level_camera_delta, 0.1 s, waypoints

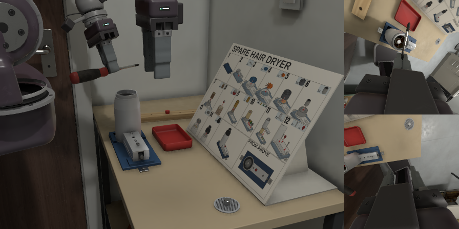R -28 144 623, 0 100 0, 35 0 -94, 47. L -162 213 920, 31 92 -23, 55 -37 -75, 5. Base. Camera 429, 0 35 94, 100 0 0

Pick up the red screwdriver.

R485490521516495502500 L507492487476458497495 B500500500
